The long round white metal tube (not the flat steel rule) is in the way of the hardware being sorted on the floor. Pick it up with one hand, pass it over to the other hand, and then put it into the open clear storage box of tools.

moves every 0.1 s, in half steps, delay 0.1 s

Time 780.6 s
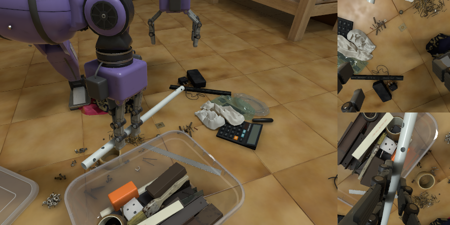C539 R474580337494599487420503561015e395505355 L507566431499600500400499499128e552477497

R494494476493538502500 L502500501
R492498476493538502500
R491498478492538499500
R491500478492538499500
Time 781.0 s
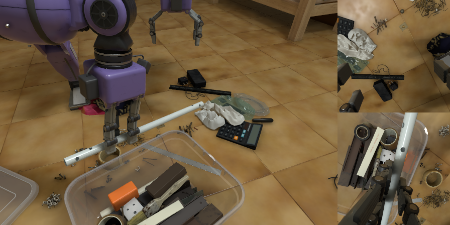C539 R472580332489598484442506581015e397506355 L507566431499600500400499499128e552477497

R491500478493536502500
R493500478493536502500
R493498478491538501500e514506509
R491500478491538501500e512504507
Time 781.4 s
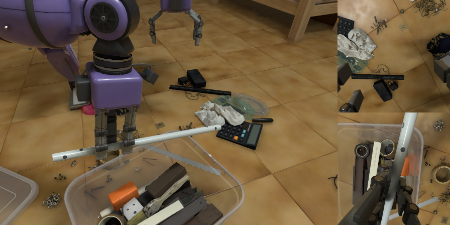C539 R471580327483597483467511594015e400506357 L507566431499600500400499499128e552477497

R491500478491536501500e513488494
R492500476491536501500e514484490
R493520480494532500500
R495556485496524500500
